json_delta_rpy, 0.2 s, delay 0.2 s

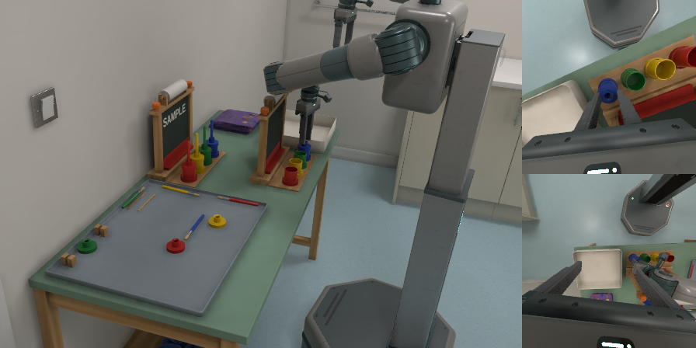R 423 -385 1190, 1 0 -100, 0 100 0, 128. L 471 -204 857, 0 0 -100, 8 100 0, 40. Base. Camera -208 1606 1671, 38 -80 -46, -89 -46 6

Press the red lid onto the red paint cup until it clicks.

{"left": {"position": {"x": -12.5, "y": 53.0, "z": 0.1}, "rotation": {"roll": -0.1, "pitch": -0.2, "yaw": 5.1}}}
